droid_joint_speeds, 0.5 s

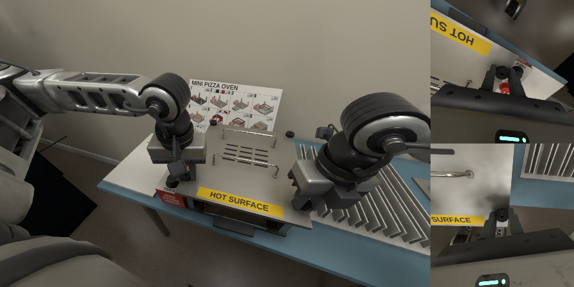R joints 100 39 -94 127 -83 87 -112, 321 -104 1037, 0 0 -100, 34 -94 0, 26. L joints 96 56 -89 137 -84 91 101, 297 175 1038, 1 0 -100, -34 94 0, 27. Torso joints 464. Base. Head 20 42. Camera 118 29 1344, 70 26 -67, 35 -94 0

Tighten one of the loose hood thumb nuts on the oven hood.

[0.04, 0.00, -0.04, 0.00, 0.01, -0.04, 1.47, 1.00, -0.06, 0.00, 0.06, 0.00, -0.01, 0.03, -1.41, 1.00, 0.001, 0.000, 0.000, 0.000, 0.00, 0.00]
